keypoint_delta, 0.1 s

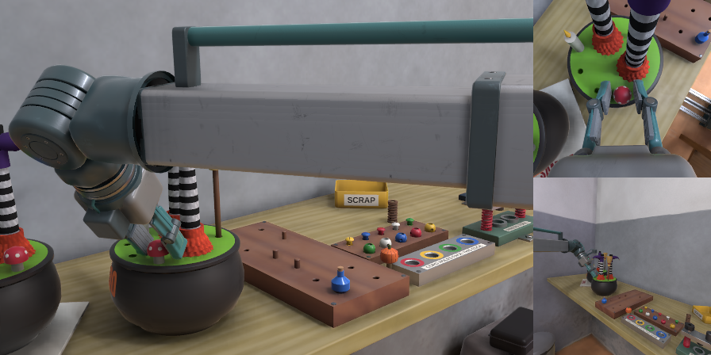R -134 247 678, 22 75 62, 94 0 -33, 33. Camera 1152, -1 24 97, 100 3 0

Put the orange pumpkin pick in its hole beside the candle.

R496492489501500499501500499
